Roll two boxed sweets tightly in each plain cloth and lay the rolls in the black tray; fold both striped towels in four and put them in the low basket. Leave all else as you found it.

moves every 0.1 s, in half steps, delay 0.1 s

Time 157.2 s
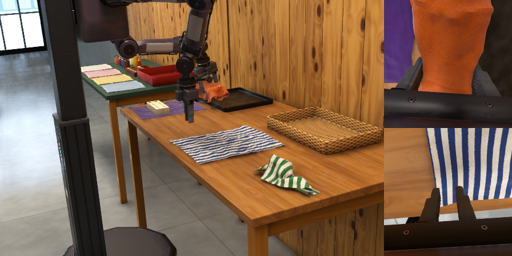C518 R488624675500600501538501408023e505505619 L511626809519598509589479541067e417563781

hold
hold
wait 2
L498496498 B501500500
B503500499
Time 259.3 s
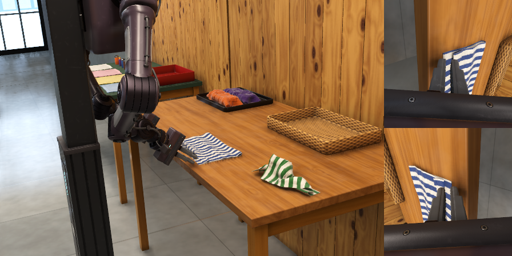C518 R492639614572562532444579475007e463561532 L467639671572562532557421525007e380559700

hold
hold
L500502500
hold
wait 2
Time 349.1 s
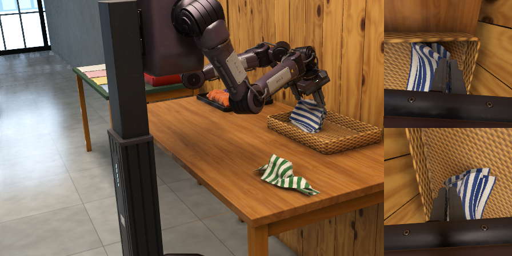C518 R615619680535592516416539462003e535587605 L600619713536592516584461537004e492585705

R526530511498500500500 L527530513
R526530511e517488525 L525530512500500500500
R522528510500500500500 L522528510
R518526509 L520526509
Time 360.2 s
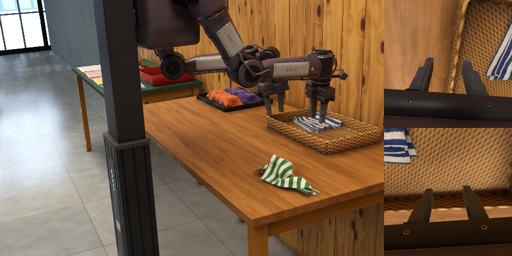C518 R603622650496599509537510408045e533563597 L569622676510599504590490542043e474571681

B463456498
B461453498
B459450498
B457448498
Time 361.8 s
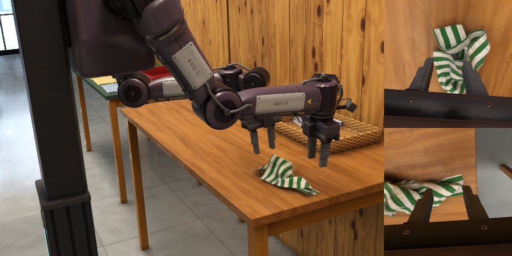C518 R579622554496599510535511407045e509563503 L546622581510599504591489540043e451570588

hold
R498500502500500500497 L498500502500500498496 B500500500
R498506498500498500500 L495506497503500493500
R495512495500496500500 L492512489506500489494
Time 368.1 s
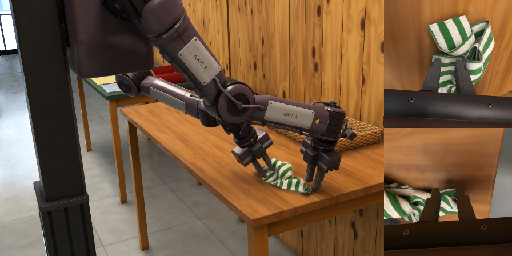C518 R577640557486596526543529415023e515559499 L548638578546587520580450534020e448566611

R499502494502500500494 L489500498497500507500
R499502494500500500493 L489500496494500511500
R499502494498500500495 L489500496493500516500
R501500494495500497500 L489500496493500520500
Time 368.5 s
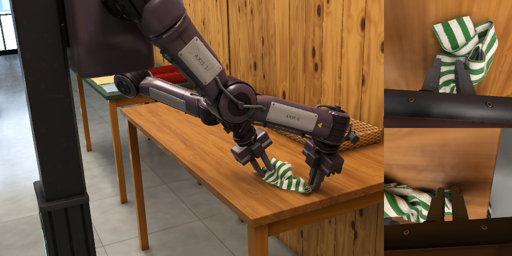C518 R577641556485595529543533416010e517559499 L547638577542589517582455535020e446567609

R501500494493500495497 L489500496493500520500
R499500494493500495500 L489500496493500516500
R497502494493500497500 L491502498494500513500
R497502496496500499500 L494500499498500509500
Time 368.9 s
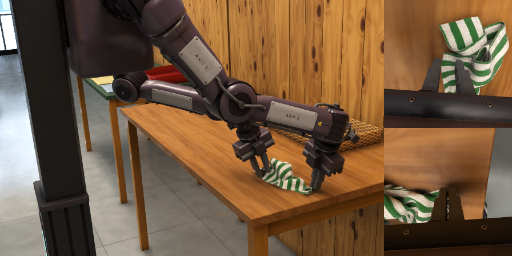C518 R578641555488596525544528415002e516559498 L545638576529595512587469537020e446570602

R499502496498500498497
hold
hold
R496500499500500500504
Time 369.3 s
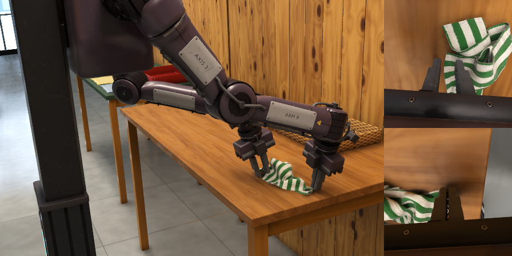C518 R578642554489597523544526414002e516559498 L544639576525596511589473537020e447570600

hold
hold
hold
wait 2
L500500500497506507503
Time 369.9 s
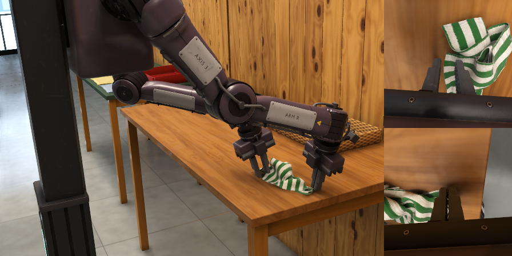C518 R578642554489597523544526414002e516559498 L544639576525596511589472537020e447570600

L500502502496510511505
L502502502495514515500
L504502501495514515508
L504502501494512513500
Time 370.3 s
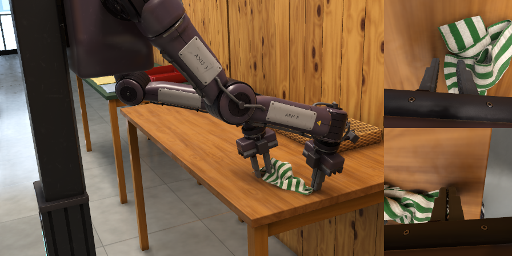C518 R578642554489597523544526414002e516559498 L545639576517598506593482531028e449570596

L502504502496510509500
L500504502
L500508502
L500510500
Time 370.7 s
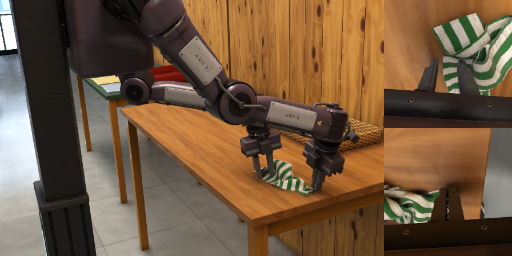C518 R578642554489597523544526414002e516559498 L546641577512599503596488526028e453569593

L498508500
R496500501 L500506500
L498504502
L498504500
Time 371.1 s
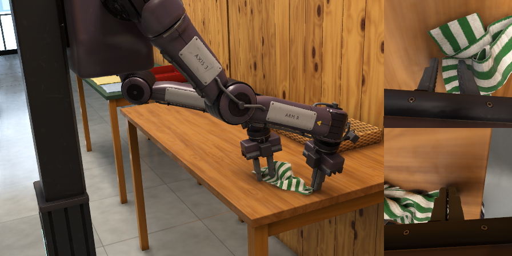C518 R578642554489597523544526414002e516559498 L546643577512599503596488526028e454569593

hold
L498502500500500502500
hold
hold
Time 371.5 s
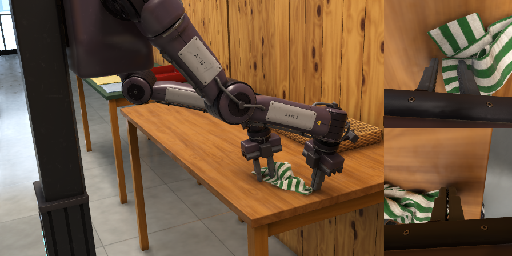C518 R578642554489597523544526414002e516559498 L546643577512599503596488526028e454569593

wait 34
L500502500500500500496
L502502502
L504502501500500498494
L504502501
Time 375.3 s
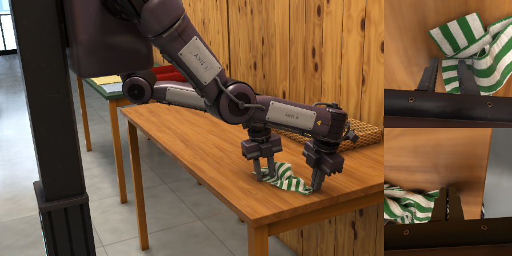C518 R578642554489597523544526414002e516559498 L546643577511599503596489526028e455569593

hold
L498502502500500502497
L496500503497500515500
L496500501493500526500
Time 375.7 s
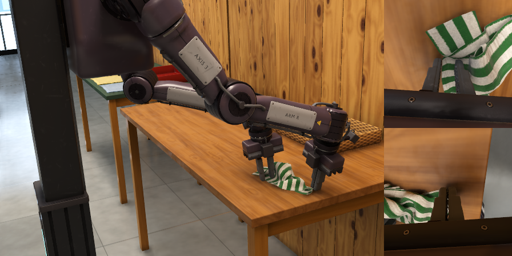C518 R578642554489597523544526414002e516559498 L547643577512599503596488526020e456568593

L498500500491500530500
L498500500492500532500
L498500500492500532500
L498502498493500530503
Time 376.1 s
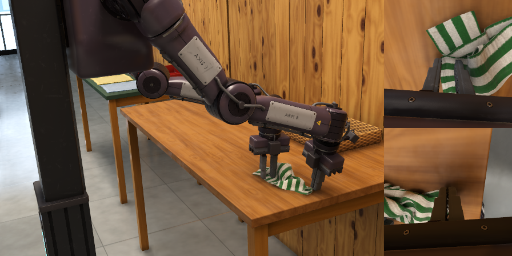C518 R578642554489597523544526414002e516559498 L548642577491600497596509526019e468563587

L498502498493500526503e584432501
L498502500493500520503
L498500500498500502500
L498498502503500483497
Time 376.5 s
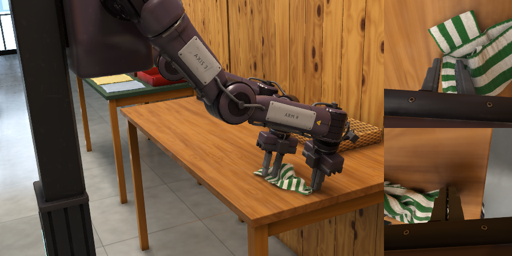C518 R578642554489597523544526414002e516559498 L548641577474596493593527525021e483551587

L498494502507500472500
L498492500507500470497
L498492500507500472500
L500496500506500479500
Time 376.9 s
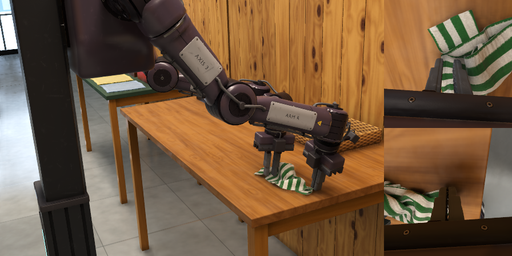C518 R578642554488597523544526414002e516559498 L549640578489599497596511526015e471561588

L500498498502500487500
hold
hold
hold
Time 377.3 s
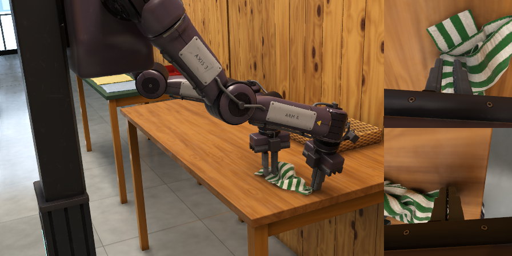C518 R578642554489597523544526414002e516559498 L549640578500600500596500526015e465565590

L500500502502500489500
L501502504507500480500
L501504506507500474500
L503504504507500472500
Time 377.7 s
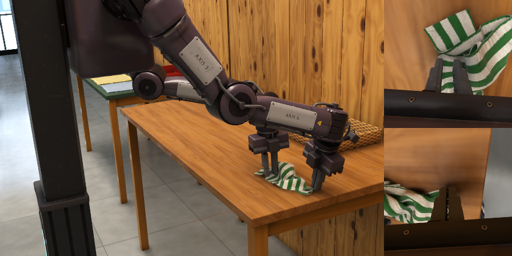C518 R578642554488597523544526414002e516559498 L550640578507600502596493526015e461566593

L500504502506500477500
L500504502503500483500
L500506500
L500506498
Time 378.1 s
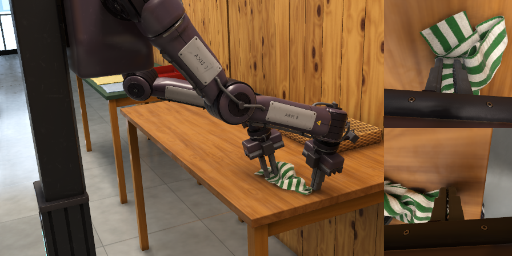C518 R578642554489597523544526414002e516559498 L551641579523597506594476525015e454568601

L498504500
L496504501
L494504499
L491504498
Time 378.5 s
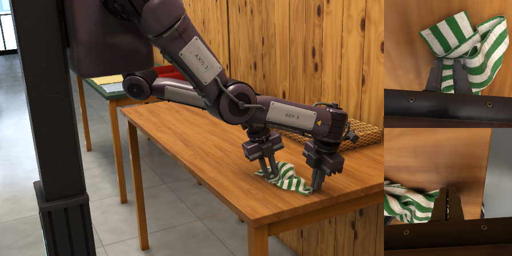C518 R578642554489597523544526414002e516559498 L551642578525597506593475525015e454567601

L485504495
L480504491
L476504490
L472504489
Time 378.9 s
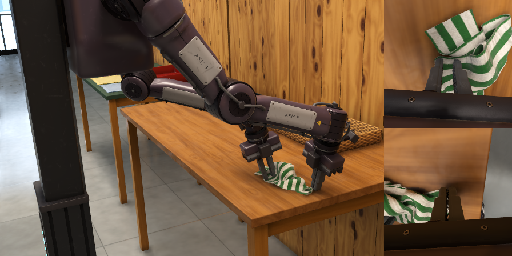C518 R578642554489597523544526414002e516559498 L549642577525597506593474525014e452568601

L470504489
L472504489
L471504487
L471504487
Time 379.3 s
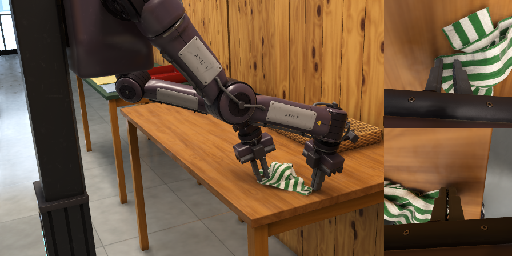C518 R578642554489597523544526414002e516559498 L544642575525597506593474525014e448569602

L474504491
L476504492
L480504493
L487504494
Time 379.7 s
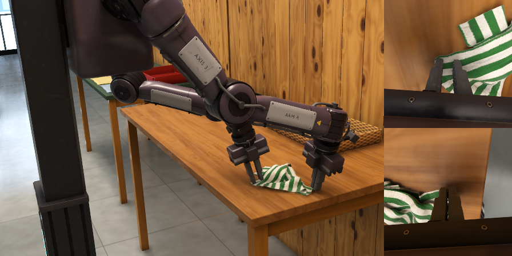C518 R578642554489597523544526414002e516559498 L539642573525597506593474525014e444570603

L491502498
L494498499
L496494501
L498490500500500500507
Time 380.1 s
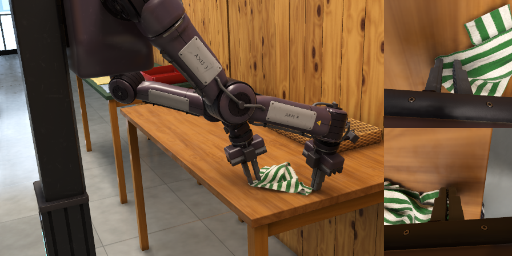C518 R578642554489597523544526414002e516559498 L537642572525597506593475525015e443570603

L498486498500500502500
L496486499499500506514
L498486498496500513500
L498486500495500517521
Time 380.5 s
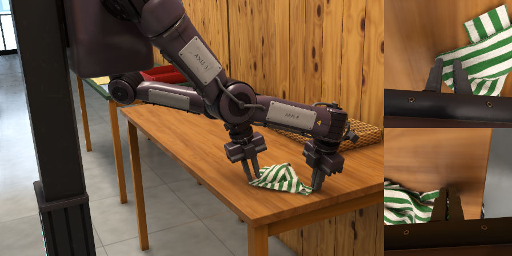C518 R578642554489597523544526414002e516559498 L537640571522597506594477525015e443570601

L498486498497500515500
L496490499498500513500
L496494501498500509500
hold
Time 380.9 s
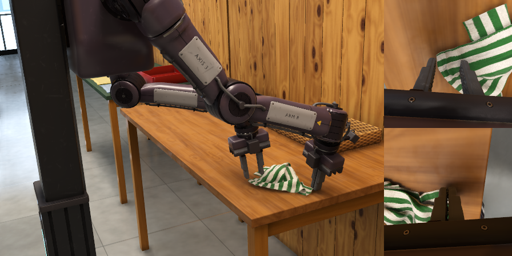C518 R578642554489597523544526414002e516559498 L537637571511599503596488526036e446571593

hold
hold
L498500500504494489500
L498504500508490478503
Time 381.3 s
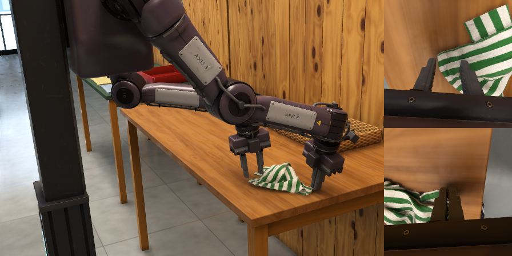C518 R578642554489597523544526414002e516559498 L537637571510599502596490526036e446571592

L496506501509486474500
L498506500509486472504
L498506498508488476500
L498508498505492483500
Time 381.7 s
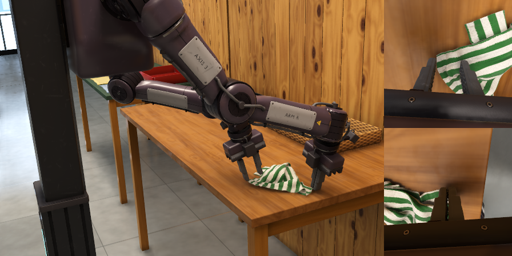C518 R578642554489597523544526414002e516559498 L536638571525596510591474533036e443569605

L498508500502496489500
L498508500
L498508500
L500506500
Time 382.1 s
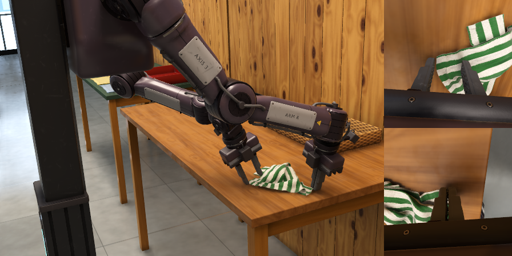C518 R578642554489597523544526414002e516559498 L536640571535593515585462536040e443567611

L502502502
L504502501
L507502503
L511502504
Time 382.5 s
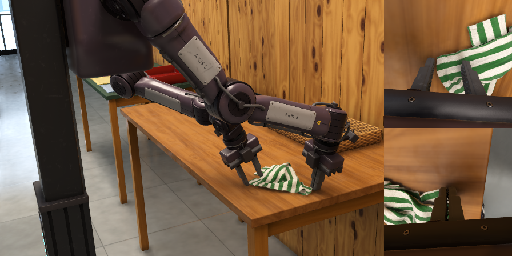C518 R578642554489597523544526414002e516559498 L537641572534593515585463536040e444568610

L511502506
L513502506
L511498504
L511496504
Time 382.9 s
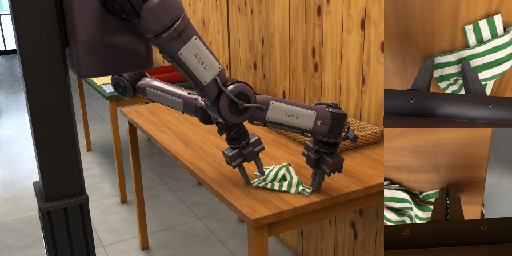C518 R578642554489597523544526414002e516559498 L538641572534593514586463536040e445568609

L507494503
L502494502
L500494500
L502494502
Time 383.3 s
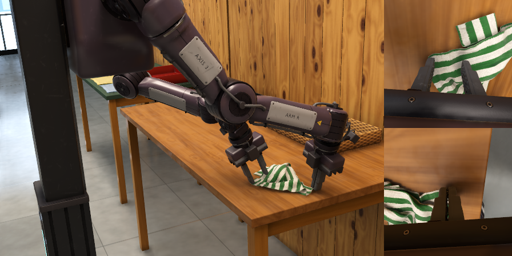C518 R578642554488597523544526414002e516559498 L541640573534593515585463536040e446568609

L504494501
L502496502
L502496502
hold
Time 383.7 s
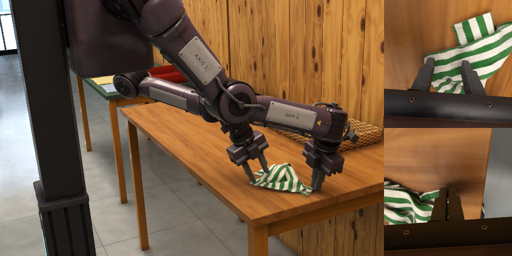C518 R578642554489597523544526414002e516559498 L542639574535593515585463536040e446567609

L500498502
hold
hold
hold
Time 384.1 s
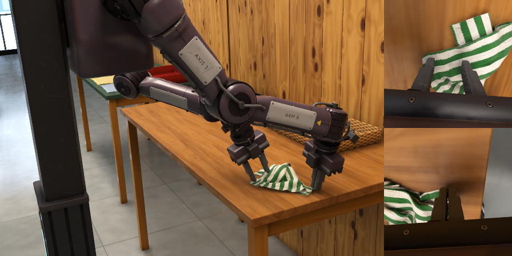C518 R578642554489597523544526414002e516559498 L542639574535593515585463536040e446567609

L493498495497500507497
L487500494494500513500
L482500493493500518500
L480500493493500520500
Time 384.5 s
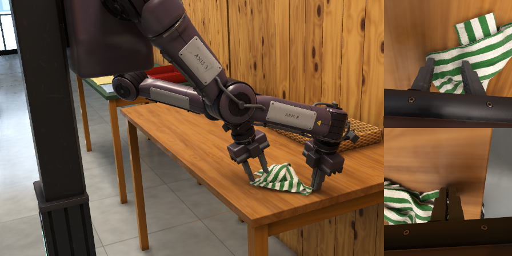C518 R578642554489597523544526414002e516559498 L540639573528595512588469537040e446569606

L484500493493500518494
L486502492493500516500
L489504496494500513500
L489508498496500511500
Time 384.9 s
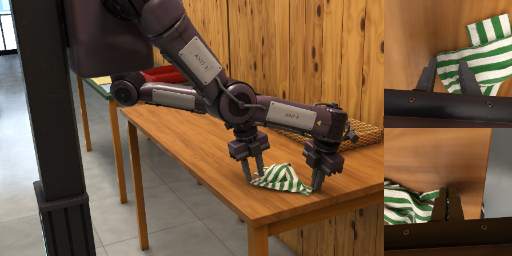C518 R578642554489597523544526414002e516559498 L538639572517598507590482538032e445571597

L493510497498500509500
L496510499497500507500
L498508500
L498508500
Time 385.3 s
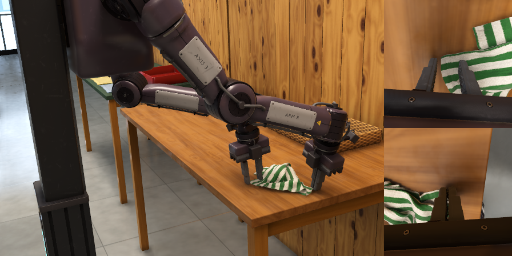C518 R578642554489597523544526414002e516559498 L536642571510599504592490539032e447571593

L498506500
L498504500
hold
hold
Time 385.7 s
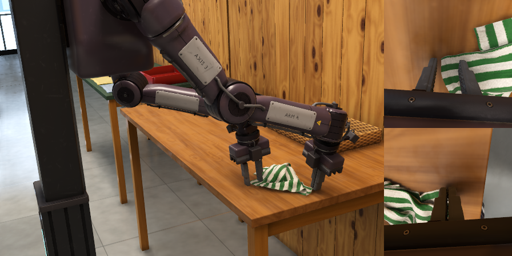C518 R578642554489597523544526414002e516559498 L536643571510599504592490539032e447571594

L500502502
L502502502
L505502503
L507502505
L509502504
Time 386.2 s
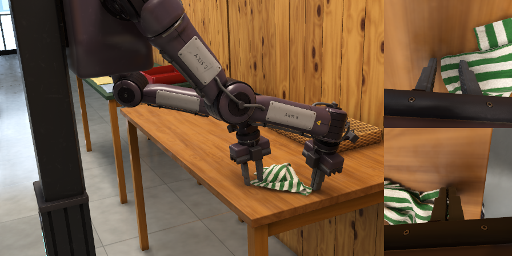C518 R578642554489597523544526414002e516559498 L537643571509600504592490539032e448571593

L507502505
L507502505
L507502505
L507502505
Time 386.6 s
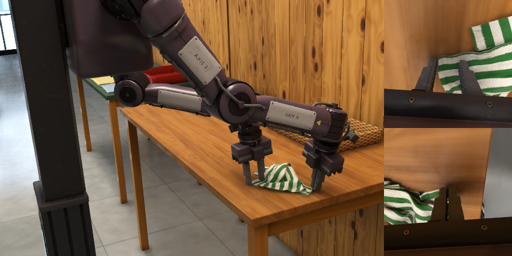C518 R578642554489597523544526414002e516559498 L538643572509600504592490539033e449570593

L507500505
L507498505
L502496502
L500494500
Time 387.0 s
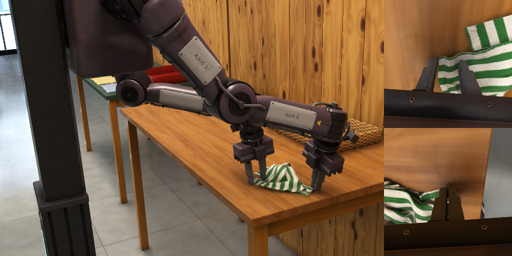C518 R578642554488597523544526414002e516559498 L540643573509600504592490539032e450570593

L500494500
L500494502
L502494502
L502494502
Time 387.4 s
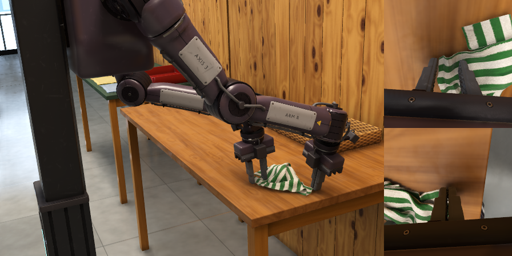C518 R578642554488597523544526414002e516559498 L540642573510599504592489539032e450570593

L502494502
L502494502
L502494502
L502494502
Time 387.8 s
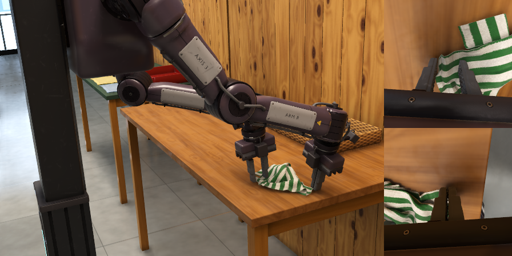C518 R578642554488597523544526414002e516559498 L541641573510599504592489539032e451570593

L505494503
L505494503
hold
hold
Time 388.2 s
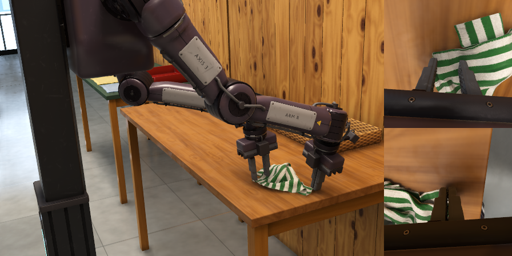C518 R578642554488597523544526414002e516559498 L542640574510599504592489539032e452570593

L498498500
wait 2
L492500499
L485500497
L479500496502500498500
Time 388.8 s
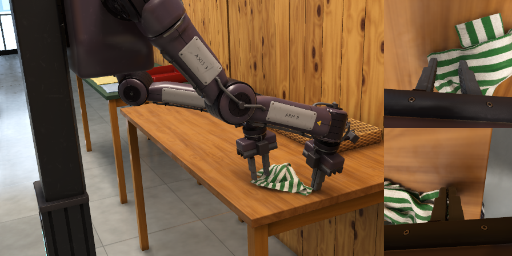C518 R578642554488597523544526414002e516559498 L541640574510599504592489539032e451570593

L477500496
L481500497
L487502498
L494506499
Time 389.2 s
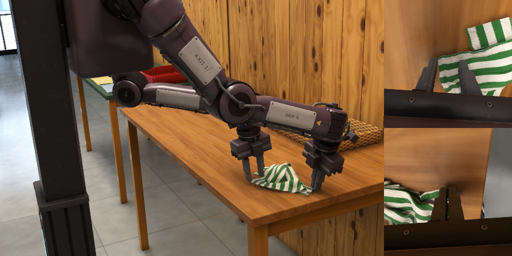C518 R578642554489597523544526414002e516559498 L538640573511599505591488539032e447571594

L498508500
L498508500
L498508500
L498508500
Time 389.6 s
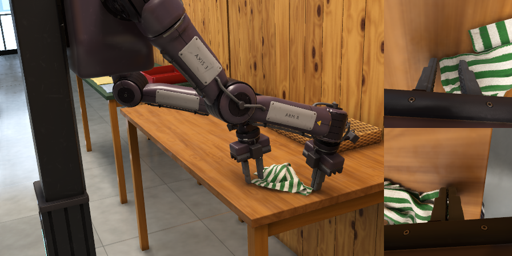C518 R578642554488597523544526414002e516559498 L537642573511599505591488539032e447571594

L498506500
L500502500
L502502502
L507502503
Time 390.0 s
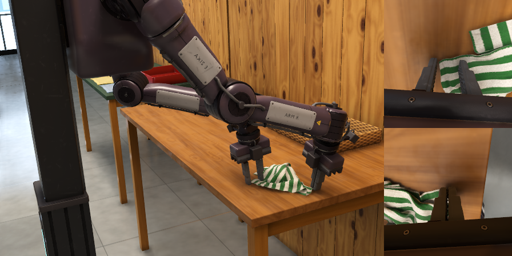C518 R578642554489597523544526414002e516559498 L537643573510599505592489539032e448571594

L509502504
L511502506
L511502506
L509500506
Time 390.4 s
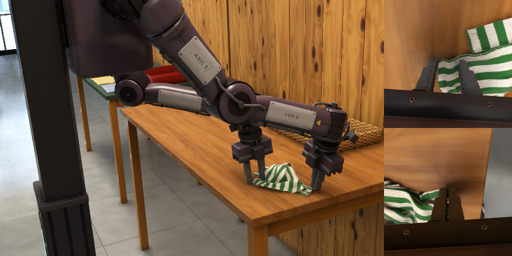C518 R578642554489597523544526414002e516559498 L539643573510599504592489538032e449570594

L507500505
L505498503
hold
L502496502
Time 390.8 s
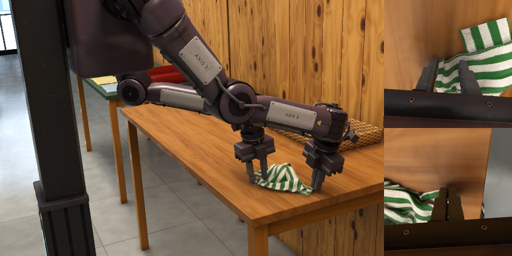C518 R578642554488597523544526414002e516559498 L541643574510599504592489539032e451570594

L502494502
L502494502
L502494502
L502494502
